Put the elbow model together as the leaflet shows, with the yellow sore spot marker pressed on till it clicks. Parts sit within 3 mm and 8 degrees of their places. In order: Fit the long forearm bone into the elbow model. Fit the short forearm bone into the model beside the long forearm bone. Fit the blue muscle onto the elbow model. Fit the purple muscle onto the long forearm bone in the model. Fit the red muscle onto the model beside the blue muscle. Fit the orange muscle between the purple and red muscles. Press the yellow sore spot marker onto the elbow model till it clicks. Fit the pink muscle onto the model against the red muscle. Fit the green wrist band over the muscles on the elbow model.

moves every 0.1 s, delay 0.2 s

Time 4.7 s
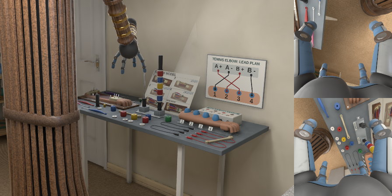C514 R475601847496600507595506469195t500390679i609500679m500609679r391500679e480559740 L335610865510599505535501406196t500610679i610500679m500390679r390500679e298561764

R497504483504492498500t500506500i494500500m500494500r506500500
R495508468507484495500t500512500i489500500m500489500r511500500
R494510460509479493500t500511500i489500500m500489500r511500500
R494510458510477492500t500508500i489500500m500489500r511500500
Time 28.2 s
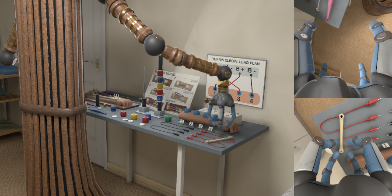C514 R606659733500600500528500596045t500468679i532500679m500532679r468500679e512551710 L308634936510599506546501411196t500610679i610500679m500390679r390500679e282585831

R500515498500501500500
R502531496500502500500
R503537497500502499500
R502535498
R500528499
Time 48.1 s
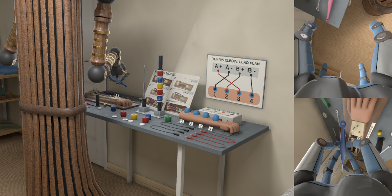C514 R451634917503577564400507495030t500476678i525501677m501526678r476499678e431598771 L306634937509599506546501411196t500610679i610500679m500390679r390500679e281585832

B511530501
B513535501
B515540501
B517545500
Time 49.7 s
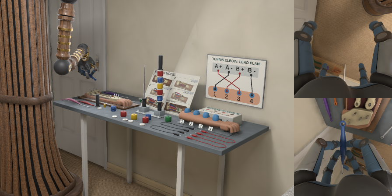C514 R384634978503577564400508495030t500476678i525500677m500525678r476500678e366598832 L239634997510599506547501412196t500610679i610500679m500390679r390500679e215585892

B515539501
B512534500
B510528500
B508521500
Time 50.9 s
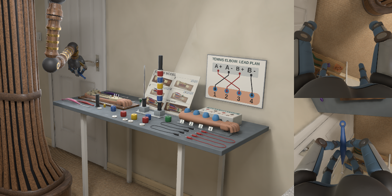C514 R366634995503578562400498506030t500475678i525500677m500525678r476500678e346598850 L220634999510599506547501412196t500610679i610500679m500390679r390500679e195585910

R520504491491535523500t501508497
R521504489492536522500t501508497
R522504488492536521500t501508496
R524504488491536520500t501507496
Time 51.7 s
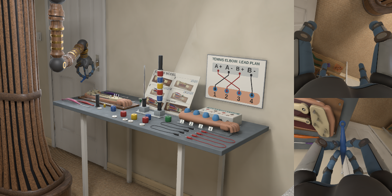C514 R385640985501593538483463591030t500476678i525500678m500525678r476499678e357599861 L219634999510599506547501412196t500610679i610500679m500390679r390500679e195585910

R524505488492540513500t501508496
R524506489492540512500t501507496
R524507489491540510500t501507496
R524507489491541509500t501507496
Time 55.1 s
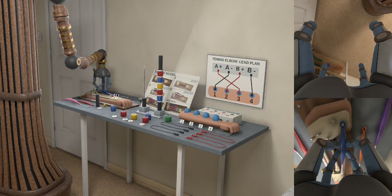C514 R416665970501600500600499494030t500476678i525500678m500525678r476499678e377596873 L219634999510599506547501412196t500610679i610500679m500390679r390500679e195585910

Rt501506497i494496497m496492496r506504497
Rt500502499i498498499m498497499r502502499
Rt500499500i501500500m500501500r499500500
Rt500499500m500501500r498500500
Rt500498500i502499500m499502500r498501500
Rt500497500i502499500m499502500r497501500
Rt500493500i507499500m499506500r494501500
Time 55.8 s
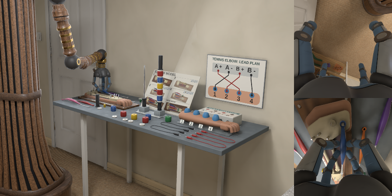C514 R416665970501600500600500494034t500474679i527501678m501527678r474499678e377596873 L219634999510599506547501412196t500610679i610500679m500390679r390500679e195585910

Rt500492500i509499500m499508500r492500500
Ri506500501m500506500r493500501
hold
R501498499
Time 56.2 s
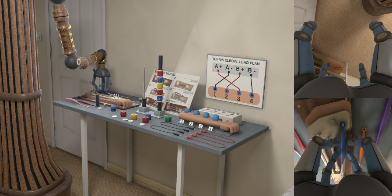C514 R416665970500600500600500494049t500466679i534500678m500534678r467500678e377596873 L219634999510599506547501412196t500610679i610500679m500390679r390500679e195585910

R501489499
R502479501
R506475509500499500500
R511476519
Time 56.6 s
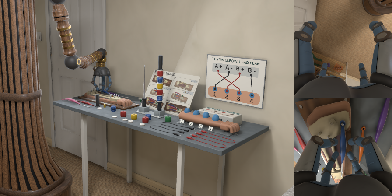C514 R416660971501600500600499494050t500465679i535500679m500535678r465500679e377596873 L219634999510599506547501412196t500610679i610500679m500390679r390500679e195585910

R516485530500499501500
R519493538500498501500
R519500541500497501500
R518505541
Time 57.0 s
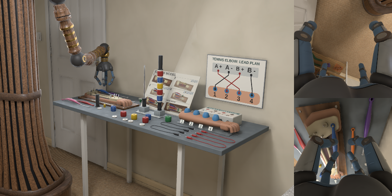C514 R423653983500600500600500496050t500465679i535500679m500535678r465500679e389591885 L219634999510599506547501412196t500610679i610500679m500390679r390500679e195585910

R516509540501497500500e526475539
R515512538501497500500
R512516530501498500500
R507517520502498500500
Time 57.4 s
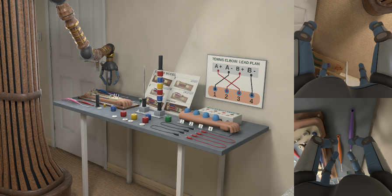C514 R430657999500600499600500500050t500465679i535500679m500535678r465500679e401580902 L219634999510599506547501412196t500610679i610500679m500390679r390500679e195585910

R504511509
hold
hold
hold
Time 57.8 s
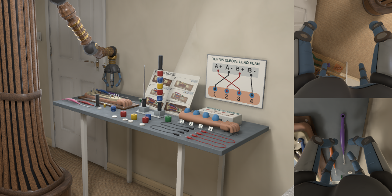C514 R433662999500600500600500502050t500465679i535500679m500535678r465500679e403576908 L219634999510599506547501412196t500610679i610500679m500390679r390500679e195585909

hold
hold
hold
R499500499
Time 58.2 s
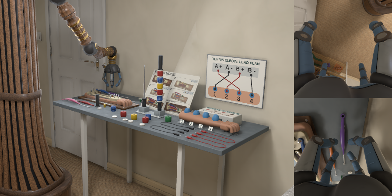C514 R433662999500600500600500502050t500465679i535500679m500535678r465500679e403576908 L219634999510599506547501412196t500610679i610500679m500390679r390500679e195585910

hold
R500500498
hold
hold
R500513499500499500500
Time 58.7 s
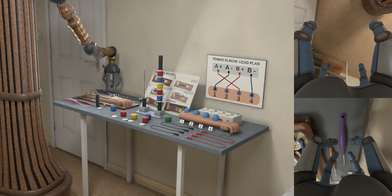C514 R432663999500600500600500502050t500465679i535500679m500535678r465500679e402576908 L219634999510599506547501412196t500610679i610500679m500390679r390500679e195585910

R499527499500497500500
R499530499
R500526500
R500521499500499500500
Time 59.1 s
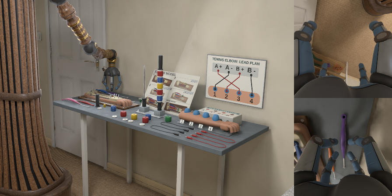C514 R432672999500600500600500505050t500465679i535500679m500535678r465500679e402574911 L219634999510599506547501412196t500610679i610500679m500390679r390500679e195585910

R500515498
R500506498
R500501498
hold
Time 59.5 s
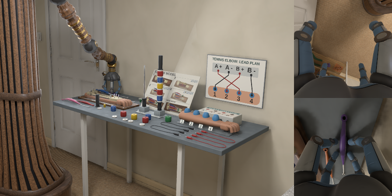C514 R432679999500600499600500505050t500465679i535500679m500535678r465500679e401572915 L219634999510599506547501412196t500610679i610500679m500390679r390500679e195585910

hold
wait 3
R501498498
hold
hold
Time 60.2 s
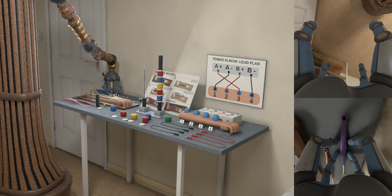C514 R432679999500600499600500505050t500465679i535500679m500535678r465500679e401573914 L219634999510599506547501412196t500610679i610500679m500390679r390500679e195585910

hold
R500499499t500504500i495500500m500496500r505500500
hold
Rt500504500i495500500m500496500r505500500
Rt500504500i495500500m500496500r505500500
Rt500504500i495500500m500496500r505500500
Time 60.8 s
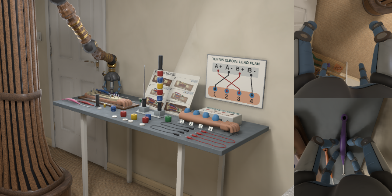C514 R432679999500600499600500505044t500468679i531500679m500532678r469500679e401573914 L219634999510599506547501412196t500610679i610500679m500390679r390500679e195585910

Rt500504500i495500500m500496500r505500500
Rt500504500i495500500m500496500r505500500
Rt500504500i499500500m500496500r506500500
Rt500499500m500496500r501500499
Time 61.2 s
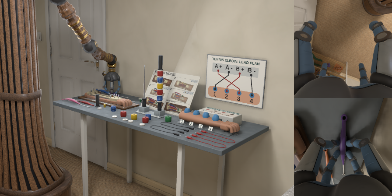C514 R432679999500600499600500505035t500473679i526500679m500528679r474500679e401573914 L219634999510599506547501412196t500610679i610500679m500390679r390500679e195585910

Rt500501500i498499499m500499500r502500499
Rt500504498i492499497m499496498r506501497
Rt500508497i488499495m499492496r511501495
Rt500509496i486499494m500489495r513501494
Rm500489495
Rm499490495
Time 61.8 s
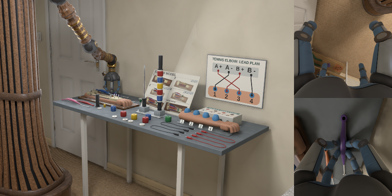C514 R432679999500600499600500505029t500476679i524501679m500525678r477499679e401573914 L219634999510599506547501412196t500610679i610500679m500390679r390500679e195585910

hold
hold
R500487498
R499475495
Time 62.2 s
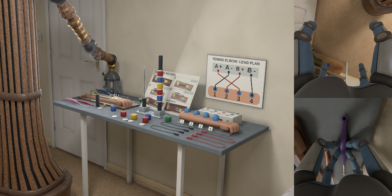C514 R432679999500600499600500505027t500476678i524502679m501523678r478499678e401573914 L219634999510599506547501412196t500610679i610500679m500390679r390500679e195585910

R496469486i488497494m498492496r511502495
R491467477e498520468
R488469468500499500500e493522464
R486473461e486523462
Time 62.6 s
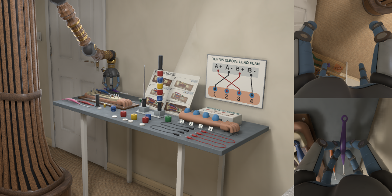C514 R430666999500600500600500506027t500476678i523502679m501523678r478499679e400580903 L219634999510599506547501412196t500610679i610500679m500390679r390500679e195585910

R485476456i488496494m497492496r511503495e481521462
R484478455
R485481454499499500500
R485485453
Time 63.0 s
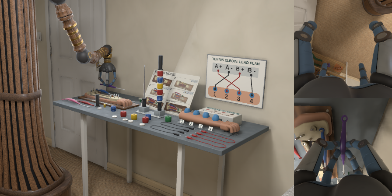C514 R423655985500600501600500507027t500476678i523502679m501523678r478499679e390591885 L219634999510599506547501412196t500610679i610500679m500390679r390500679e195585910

R485489451498499501500i488495494
R485494450
R484500450499499500500
R484505451
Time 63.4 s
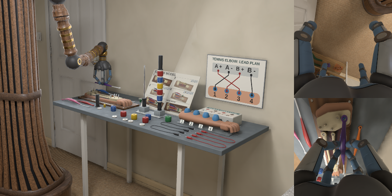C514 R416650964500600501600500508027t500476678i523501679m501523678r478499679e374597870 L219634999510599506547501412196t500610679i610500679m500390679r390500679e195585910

R487513460498499500500
R491521474
R497518486i488494494m496492496
hold
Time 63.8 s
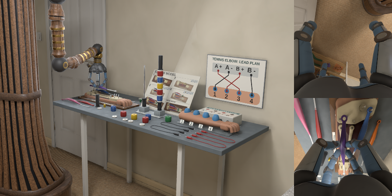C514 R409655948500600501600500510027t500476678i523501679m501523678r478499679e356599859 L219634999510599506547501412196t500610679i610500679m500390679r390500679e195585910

R500501498
hold
hold
hold
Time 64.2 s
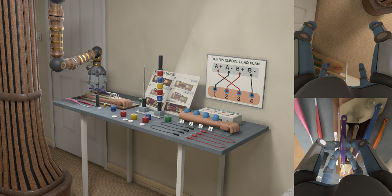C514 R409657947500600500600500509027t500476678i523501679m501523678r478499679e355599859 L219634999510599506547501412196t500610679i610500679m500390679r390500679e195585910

R500503499500501500500
R500507500
R500510499i488493494m495493496r510504495
R500512499
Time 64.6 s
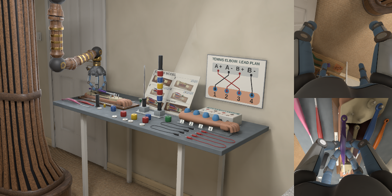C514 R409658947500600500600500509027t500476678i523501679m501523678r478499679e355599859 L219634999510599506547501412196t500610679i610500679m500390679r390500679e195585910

R500513499
R500511498
R501506498
hold
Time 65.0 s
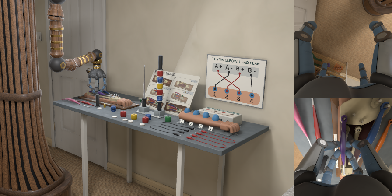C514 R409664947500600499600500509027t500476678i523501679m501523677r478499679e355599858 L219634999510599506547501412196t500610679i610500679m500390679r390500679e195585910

hold
hold
Rt500504498i494496497m497496499r505502498
Rt500499500i499500500m500499500r501500500
Ri501500500m500501500r499500500
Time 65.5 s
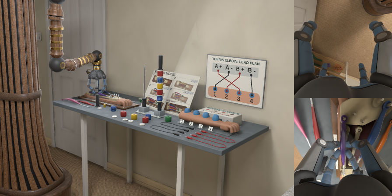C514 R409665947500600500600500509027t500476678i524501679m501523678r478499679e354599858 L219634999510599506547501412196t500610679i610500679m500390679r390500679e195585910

R500500499t500499500i502500500m500502500r498500500
Rt500498500m499503500r497501500
Rt500497500i503499500m499503500r497501500
Rt500490500i510499500m499509500r489501500
Rt500492500i510498500m499509501r490501500
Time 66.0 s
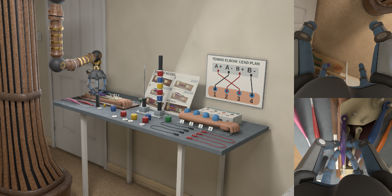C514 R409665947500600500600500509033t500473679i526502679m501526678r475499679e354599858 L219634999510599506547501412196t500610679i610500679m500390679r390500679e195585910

Rt500495500i507499500m499506501
Ri502499500m499503501
R501493499
R500482499500498500500m500501500
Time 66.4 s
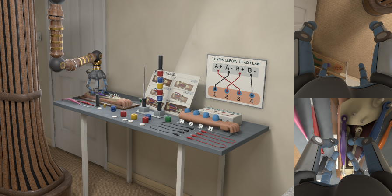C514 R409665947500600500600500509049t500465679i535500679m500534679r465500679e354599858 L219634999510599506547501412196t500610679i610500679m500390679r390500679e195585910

R499477498500490500500
R496479495500478500500
R493484493500468501500
R491488492500461501500
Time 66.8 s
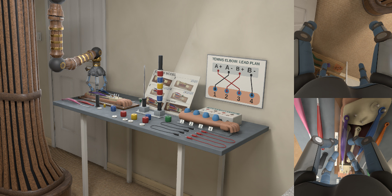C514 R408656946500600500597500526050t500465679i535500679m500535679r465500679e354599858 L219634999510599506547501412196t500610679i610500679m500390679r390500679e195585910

R490492491500459500500
R489494490500458500500e489500494
R489495489500458500500
R487496486500458500500
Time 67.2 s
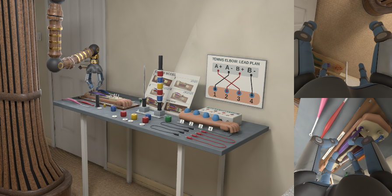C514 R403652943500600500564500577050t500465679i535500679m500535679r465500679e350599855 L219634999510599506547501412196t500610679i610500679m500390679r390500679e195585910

R485497485500458500500
R485499485500458500500
R487500487500458500500
R489501489499458500500
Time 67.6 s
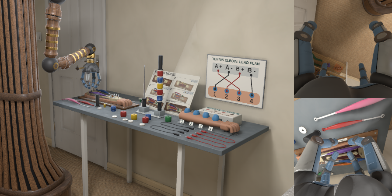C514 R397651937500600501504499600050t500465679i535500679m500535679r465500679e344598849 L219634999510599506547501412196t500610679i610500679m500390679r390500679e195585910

R491503491499458500500
R492505492500458500500
R493506493500458500500e497498491
R494506493500458500500
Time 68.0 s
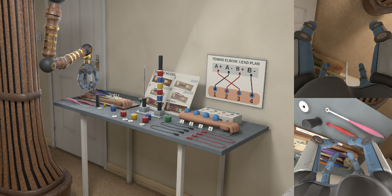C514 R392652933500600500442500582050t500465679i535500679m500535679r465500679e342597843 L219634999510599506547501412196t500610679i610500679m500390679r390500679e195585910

R495507494500461500500
R496508495500467500500
R497507496500471500500
R497509496500474500500
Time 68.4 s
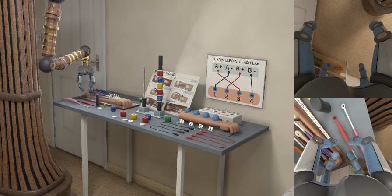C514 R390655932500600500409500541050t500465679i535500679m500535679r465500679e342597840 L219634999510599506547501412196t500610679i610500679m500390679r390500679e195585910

R497512496500476500500
R498511497500482500500
R499505498501492500500
R500501498501498500500
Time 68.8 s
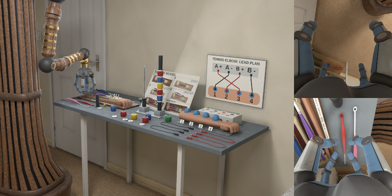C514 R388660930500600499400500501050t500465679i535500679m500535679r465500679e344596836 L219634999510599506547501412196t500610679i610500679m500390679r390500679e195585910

hold
hold
R501515498500501501500
R501530496
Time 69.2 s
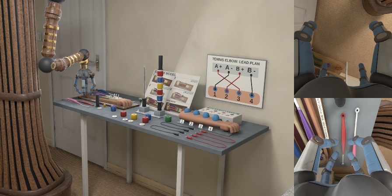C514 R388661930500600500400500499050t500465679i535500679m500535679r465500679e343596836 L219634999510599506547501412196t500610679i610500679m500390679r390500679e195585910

R500534496
R500531497
R500524498
R501516499
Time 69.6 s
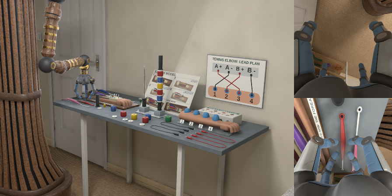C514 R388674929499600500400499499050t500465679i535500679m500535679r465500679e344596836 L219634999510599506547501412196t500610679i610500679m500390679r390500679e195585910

R501508499
hold
hold
hold
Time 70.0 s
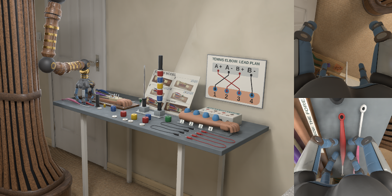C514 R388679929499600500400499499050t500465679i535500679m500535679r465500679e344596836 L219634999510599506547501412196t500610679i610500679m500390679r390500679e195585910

Rt500505500i494500500m500495500r505500500
hold
Rt500505500i494500500m500495500r505500500
Rt500505500i494500500m500495500r506500500
Rt500505500i494500500m500495500r506500500
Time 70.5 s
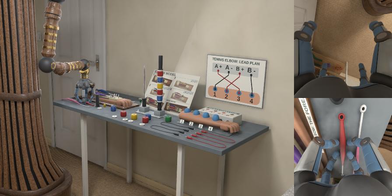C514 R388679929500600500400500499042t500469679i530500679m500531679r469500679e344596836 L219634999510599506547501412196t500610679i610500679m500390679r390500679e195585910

Rt500505500i494500500m500495500r506500500
Rt500502500i497500500m500495500r506500500
Rt500499500i499500499m500499500r506500500
Rt500504498i493500497m500496498r505501497
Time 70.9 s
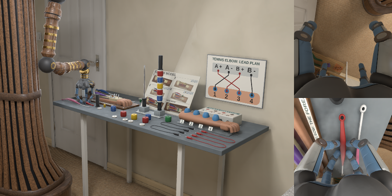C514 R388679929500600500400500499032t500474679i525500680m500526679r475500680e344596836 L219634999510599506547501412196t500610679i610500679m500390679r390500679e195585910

Rt500507497i489500495m500491496r508501495
Rt500509496i485500493m499487494r512501493
Rm499488494
Ri487498494
